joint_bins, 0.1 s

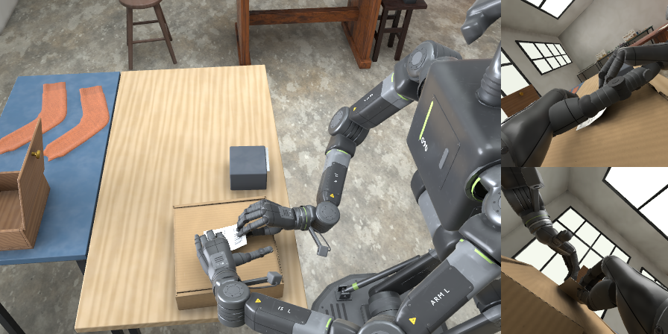R joints 26 22 -76 93 -77 -65 104, 484 -14 101, 90 8 -43, 42 11 90, 0, tips 15 41 124, 21 52 125, 4 51 125, -13 49 121, -28 49 109. L joints 48 26 -58 62 -57 48 102, 541 34 86, 7 -54 -84, -27 80 -54, 44, tips 123 -19 41, 21 -77 125, 4 -78 125, -13 -78 121, -29 -103 103. Torso joints 361. Base. Camera 509 689 1088, -4 -69 -73, -100 7 0

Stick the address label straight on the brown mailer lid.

128 128 128 127 127 128 129 0 128 128 128 128 128 128 128 128 128 128 128 128 128 128 128 128 127 128 127 128 128 127 117 128 128 128 128 128 128 128 128 128 128 128 128 128 128 128 128 128 128 128
